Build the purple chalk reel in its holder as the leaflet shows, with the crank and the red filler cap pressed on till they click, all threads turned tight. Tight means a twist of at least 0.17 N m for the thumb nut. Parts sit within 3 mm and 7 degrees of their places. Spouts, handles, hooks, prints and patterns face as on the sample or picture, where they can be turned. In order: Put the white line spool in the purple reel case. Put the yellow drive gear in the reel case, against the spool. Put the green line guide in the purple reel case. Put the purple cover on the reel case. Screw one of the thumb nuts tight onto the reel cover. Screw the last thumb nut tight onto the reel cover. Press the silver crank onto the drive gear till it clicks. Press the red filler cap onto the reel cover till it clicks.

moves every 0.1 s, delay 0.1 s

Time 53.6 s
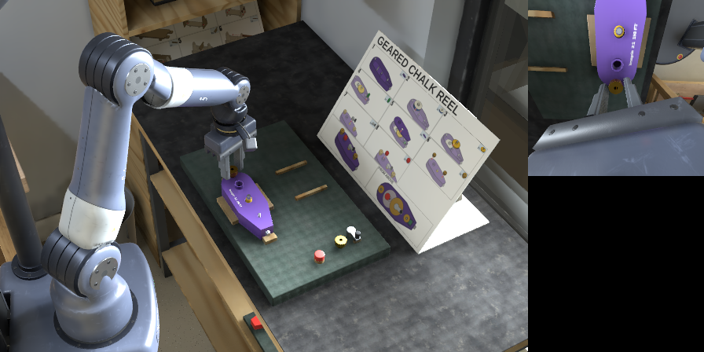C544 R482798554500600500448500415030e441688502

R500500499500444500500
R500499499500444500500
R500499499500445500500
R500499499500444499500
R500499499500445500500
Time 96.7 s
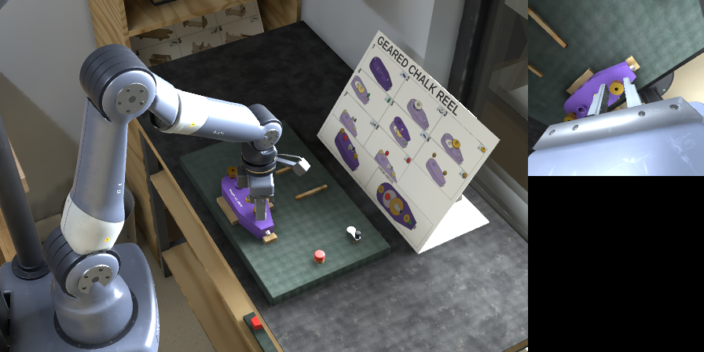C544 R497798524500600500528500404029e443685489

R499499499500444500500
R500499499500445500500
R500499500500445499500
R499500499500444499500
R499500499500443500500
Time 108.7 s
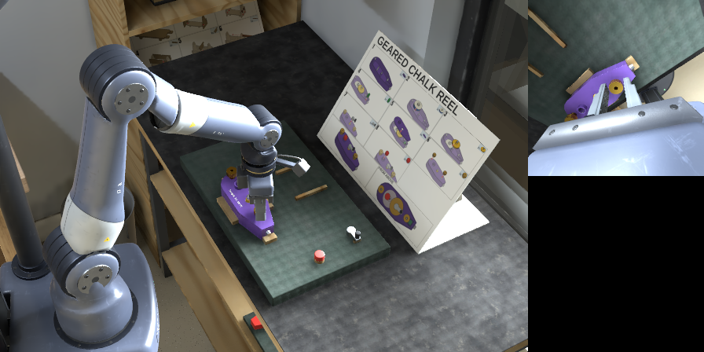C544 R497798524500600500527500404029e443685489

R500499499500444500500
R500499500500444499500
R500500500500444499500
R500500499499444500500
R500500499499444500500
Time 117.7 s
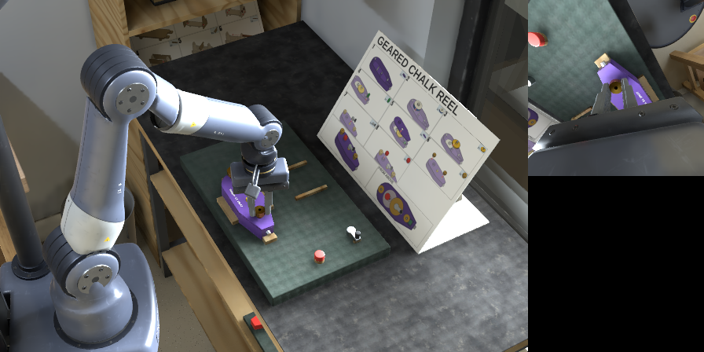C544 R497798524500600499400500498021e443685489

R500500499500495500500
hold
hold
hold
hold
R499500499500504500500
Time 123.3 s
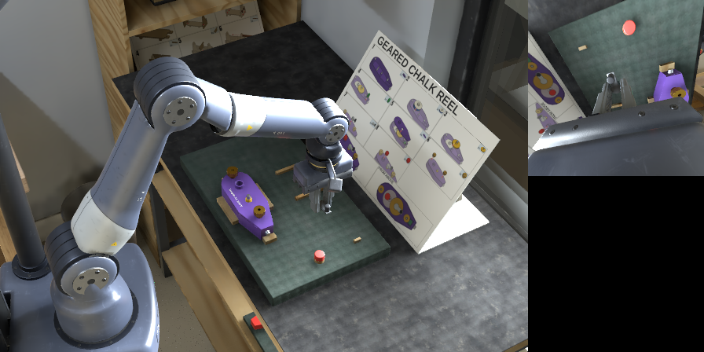C544 R523793526501600500411500454018e455691493

R443495516
R446499515
R453501513
R464502510
R478503506
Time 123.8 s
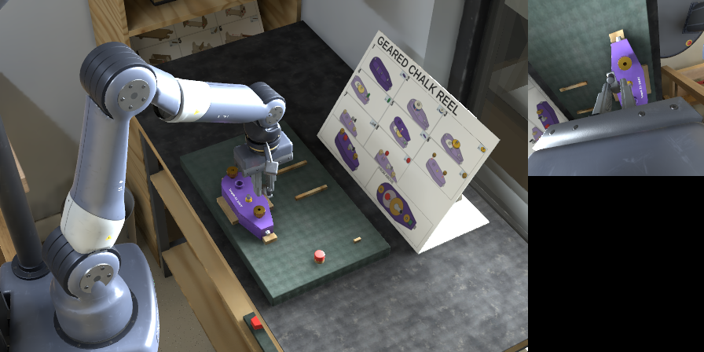C544 R495792534500600500411500454018e440685491

R490502503
R497500500
hold
hold
hold
hold
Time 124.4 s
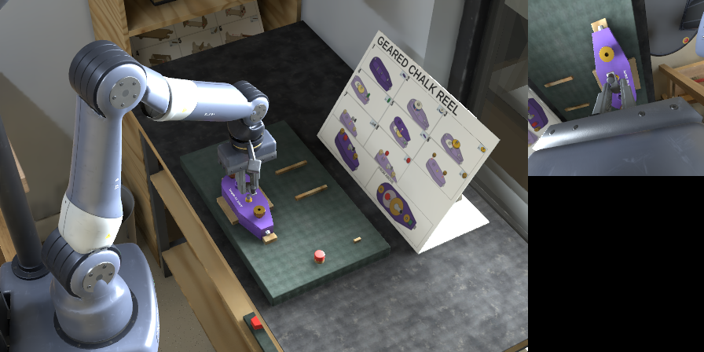C544 R491792536500600500411500454018e439685491

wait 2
R500500499
R500502500
R500504500
R500505500499499499500
R500505499
R500505499500500500500
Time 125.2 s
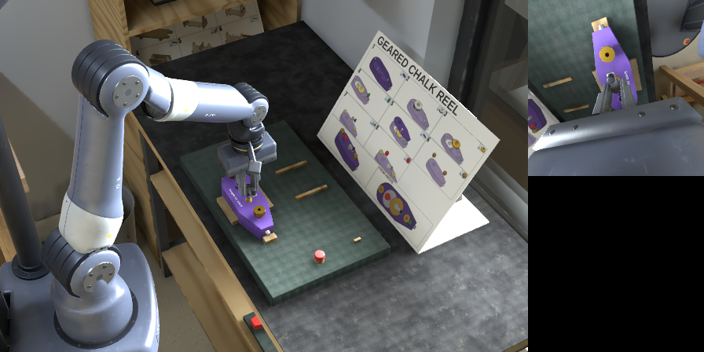C544 R491794536501600500411500454018e440685492

R500505499
R500505499
R500505499
R500505499
R499505499
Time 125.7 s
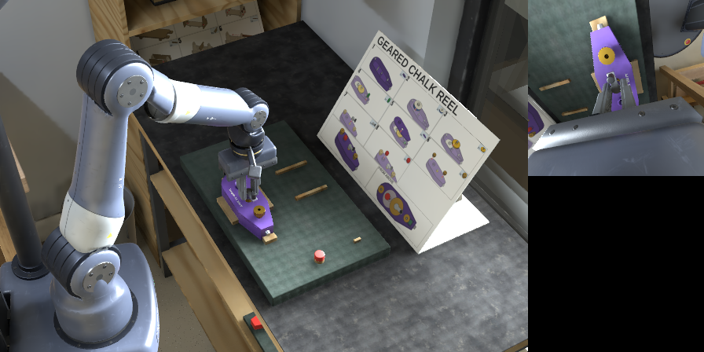C544 R491798536500600500411500454018e442686494

R499504500
hold
R500500499
hold
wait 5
R500500499500500500510
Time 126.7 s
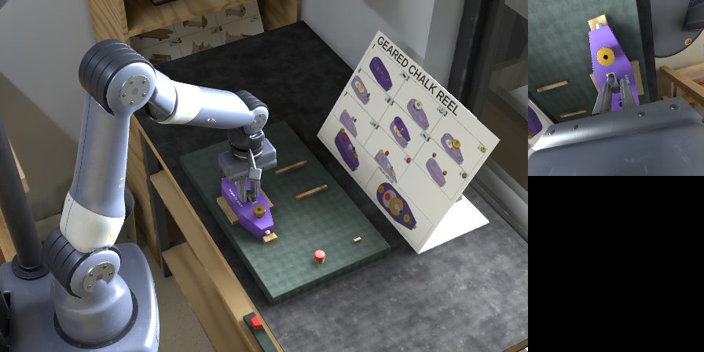C544 R491799536500600500411500454018e442686494

R500500499500500500508
hold
hold
R500497499
R500493499
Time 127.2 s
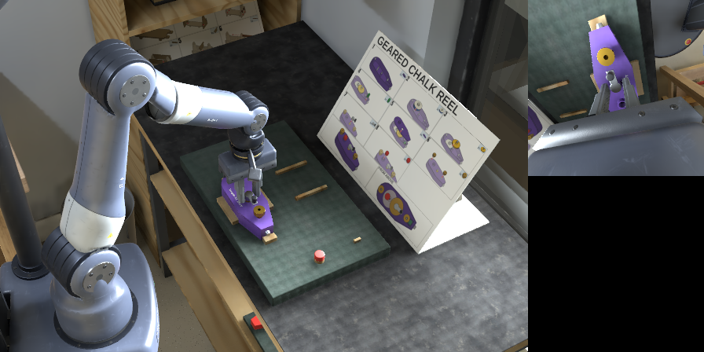C544 R491799536500600500411500454026e442686494

R499491499
R499491500
R500493500
hold
hold
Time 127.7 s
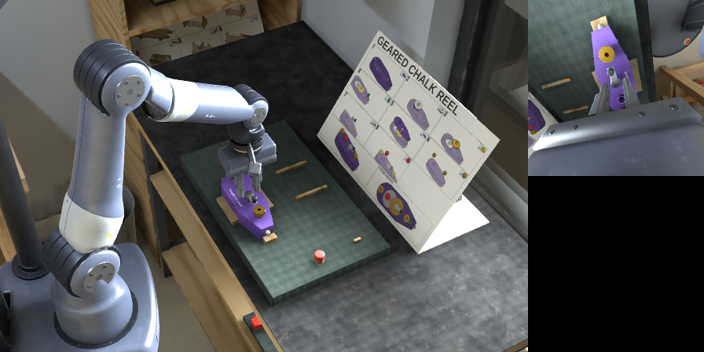C544 R491795536500600500411500454026e441685493

R499499499500500500474
hold
hold
R500500499
hold
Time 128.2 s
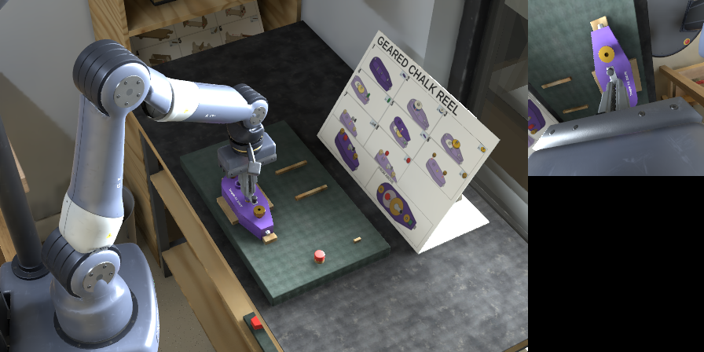C544 R491795536500600500411500454000e440685493

hold
hold
R500501499
R500503499
R500505499
R500505499
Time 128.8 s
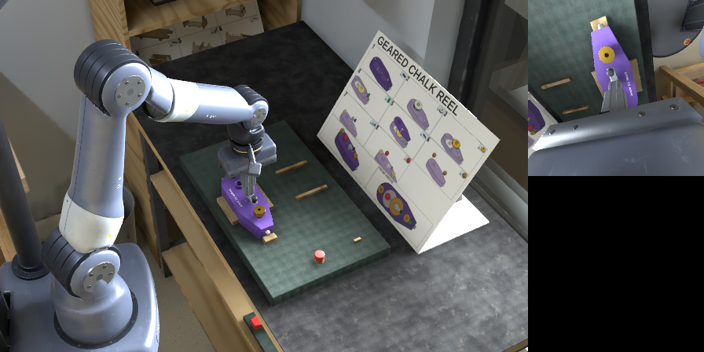C544 R491796536500600500411500454000e441685493

R500506499
R500508499
R500510499
R500512499
R499513499
hold
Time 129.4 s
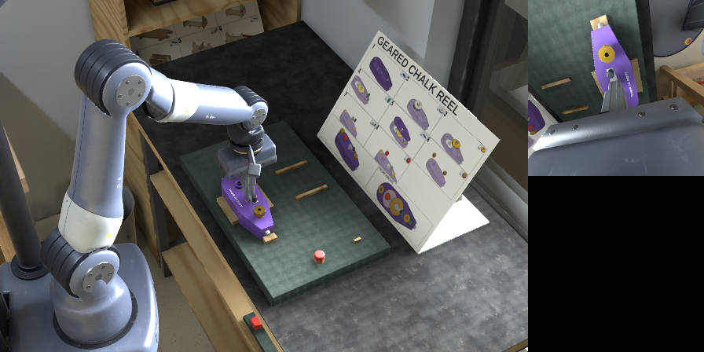C544 R491796536501600500411501454000e441685493

hold
R500512498
hold
R500507499
R500501499
R501492498
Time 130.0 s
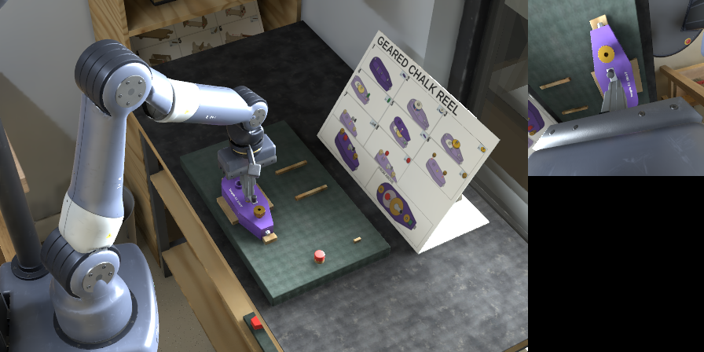C544 R491796536500600500411500454000e441686493

R505484495
R514478486
R524476477500500500536
R533480469
R537488464
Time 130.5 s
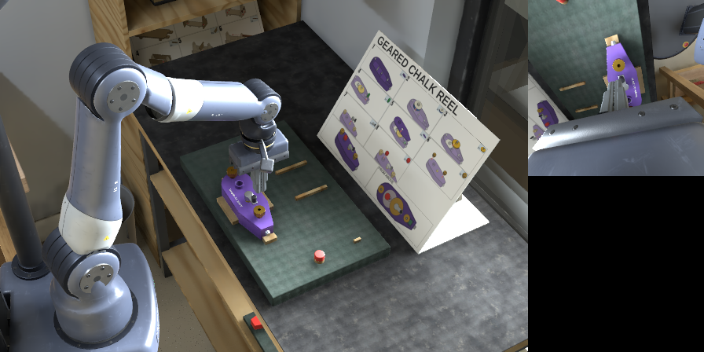C544 R501786527500600500411500454009e440684488

R540496461
R540503461
R540511463
R537518465
R530526471
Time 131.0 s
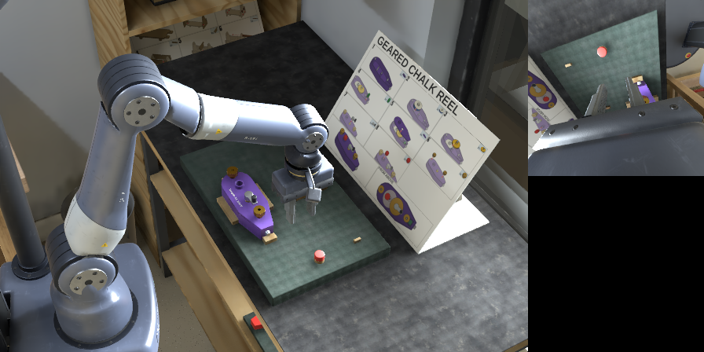C544 R521789507500600500411500454036e453688484

R522532478
R512528488
R504520495
R500510499
R499504500
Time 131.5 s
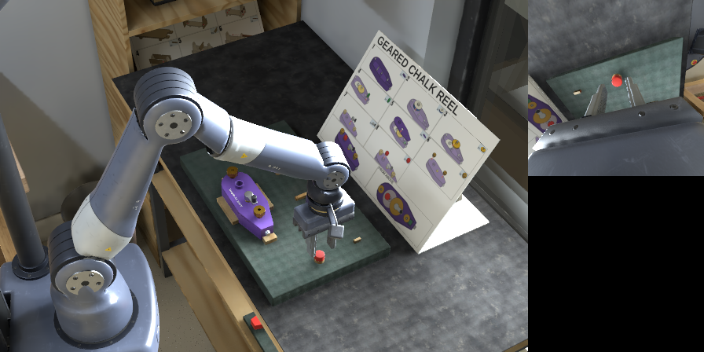C544 R528802501500600500411500454036e463693484

hold
hold
hold
R498505501
R498511501
R498512501
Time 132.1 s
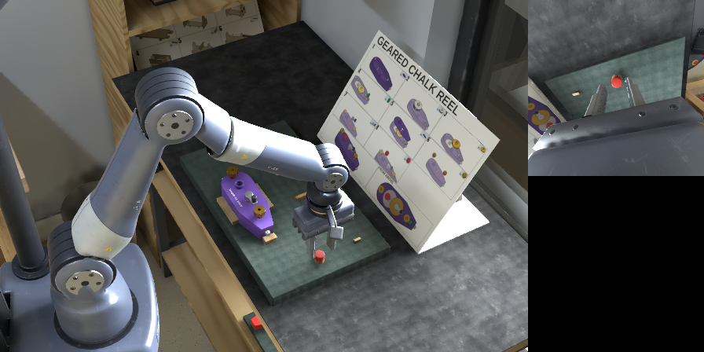C544 R528803502500600500411500454036e464694485

R499510500500500500473
R499506499
hold
hold
hold
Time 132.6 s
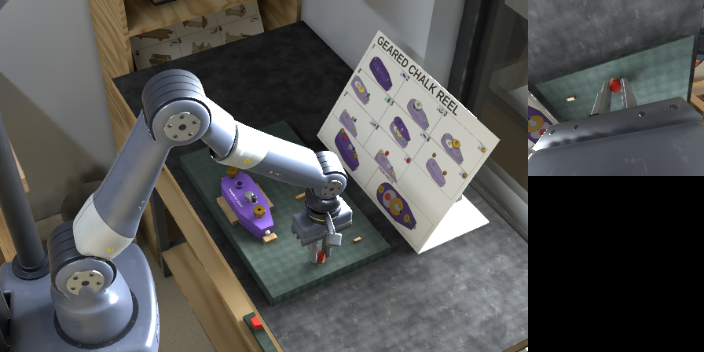C544 R527807502500600500411500454019e465695485

hold
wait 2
R499494500
R498487501
R495478504
R490471509
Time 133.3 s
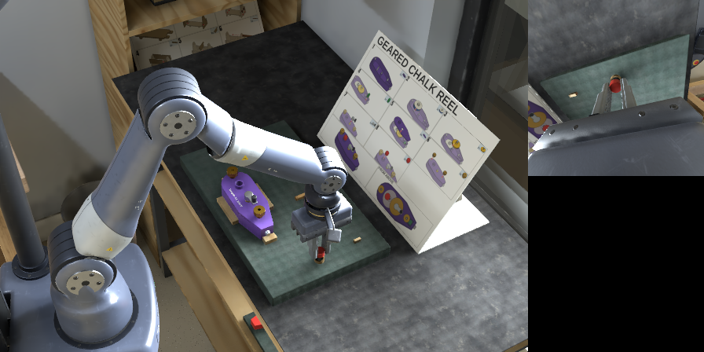C544 R527802503500600500411500454019e462693485

R480468519
R471470529
R466476535
R463483537
R461490539501501501500
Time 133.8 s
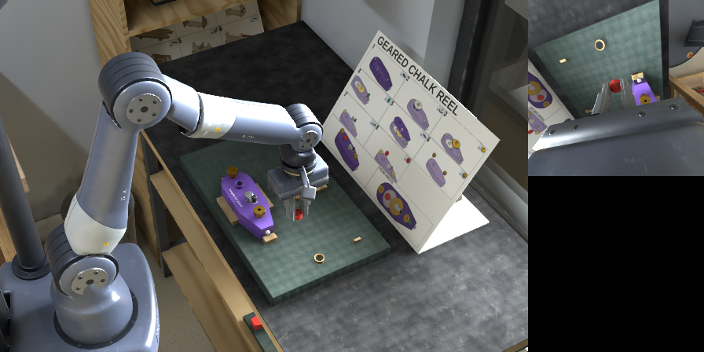C544 R512788518500600499411500454019e447686487

R461495540
R462500540
R462504539
R465510536
R470514530
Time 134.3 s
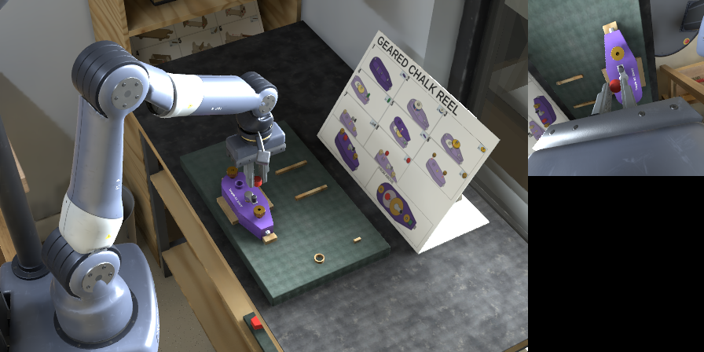C544 R492789540500600499411500455019e440685493

R479514520
R488511511
R495506504
hold
hold
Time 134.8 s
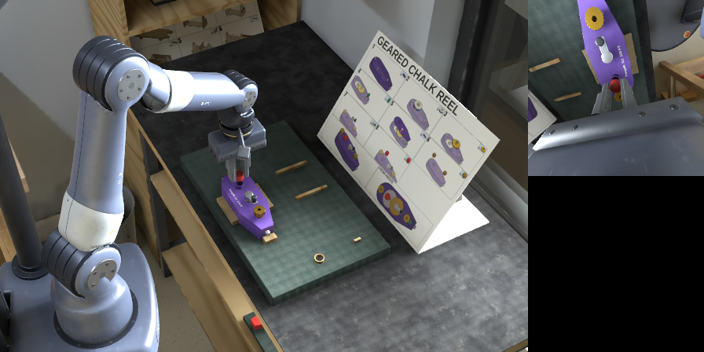C544 R486794546500600500411500455019e440686496

hold
hold
hold
hold
hold
hold
R501500499
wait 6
R499500499
R499503499
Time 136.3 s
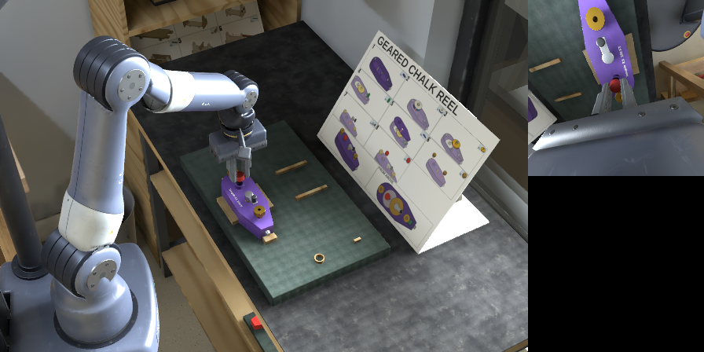C544 R486794546500600500411500455019e440686497

R499505500
R499505500
R499503499
R499503498
R500504499
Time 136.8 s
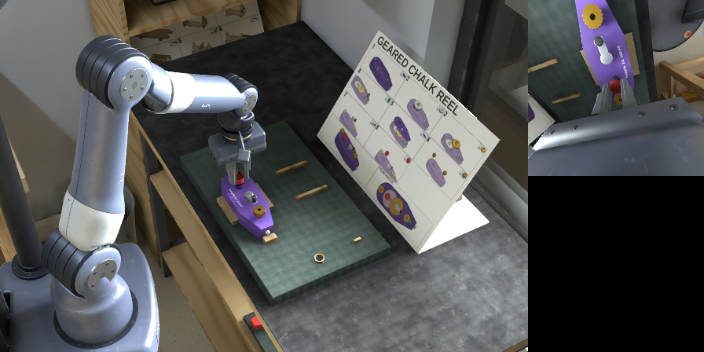C544 R486797546500600500411500455019e441687498

R500504499
R500503499
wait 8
R500502499
R500504499
R500506499
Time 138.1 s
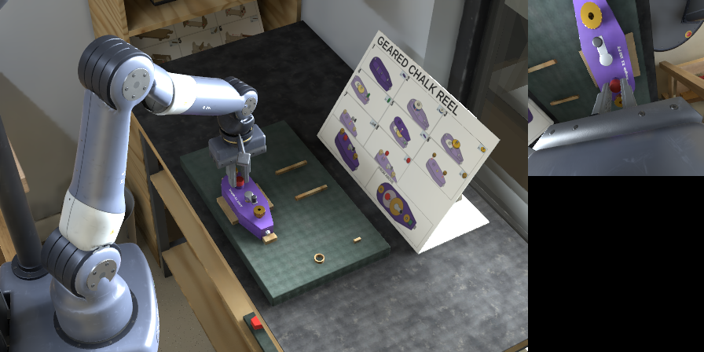C544 R486798546500600500411500455019e441687498

R500508499
R500510499
R499512499
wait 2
R499509498
R499506498
R499503499
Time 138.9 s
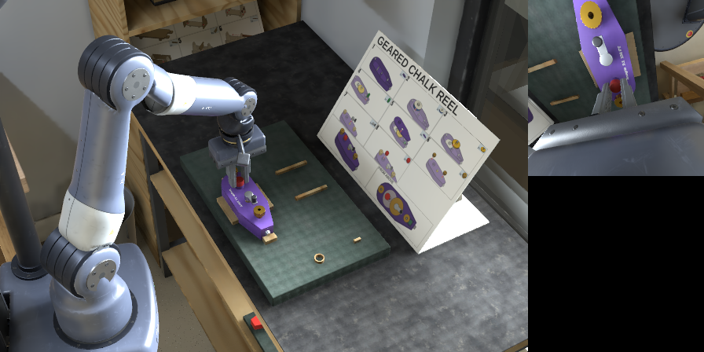C544 R486798546500600500411501455019e441687498

R499500499500500500510
R500500499500500500508
R500499499
hold
hold
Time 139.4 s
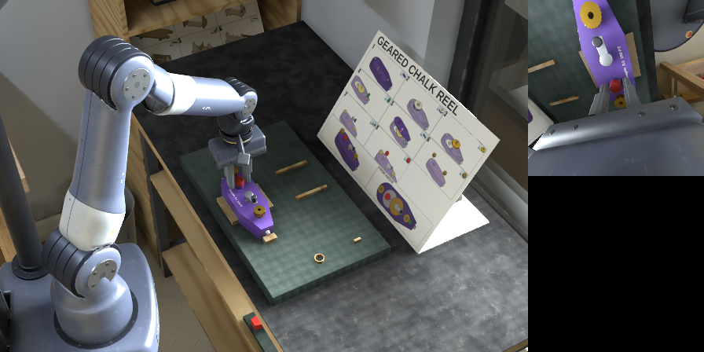C544 R486799546500600500411500455027e441687498

hold
R500492499
R499482500
R497467504
R494456510
R491451516
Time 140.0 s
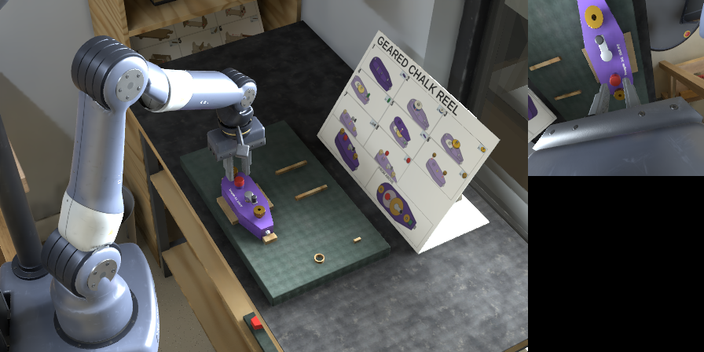C544 R485788548500600500411500455027e436685494

R489454520500500500540
R490465517500500501540
R494479511500500501540
R497490505
hold
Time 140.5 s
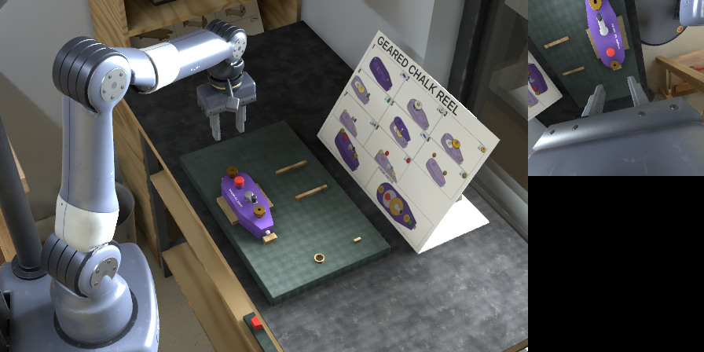C544 R481770556500600500411500455053e433684493

hold
hold
hold
hold
hold
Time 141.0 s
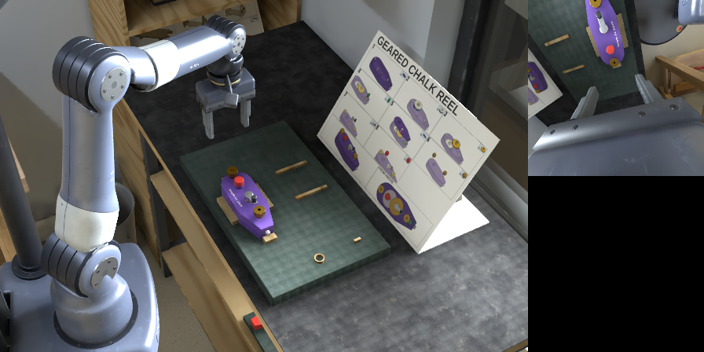C544 R481769556500600500411500455070e433684493

hold
hold
hold
hold
hold
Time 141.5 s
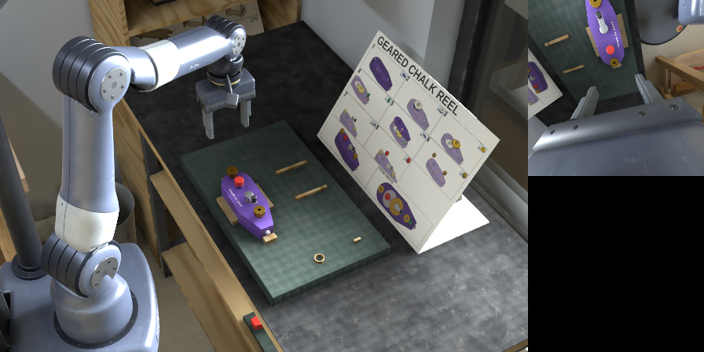C544 R481770556500600500411500455070e433684493

done
